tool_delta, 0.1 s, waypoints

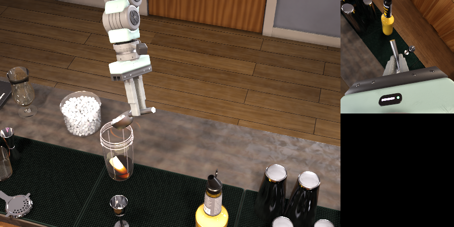R -96 1032 1070, 16 85 -50, -67 -28 -69, 14. Base. Camera 1361, -1 70 72, 100 1 0

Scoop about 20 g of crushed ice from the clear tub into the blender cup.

R500500500500500500486 B499499500
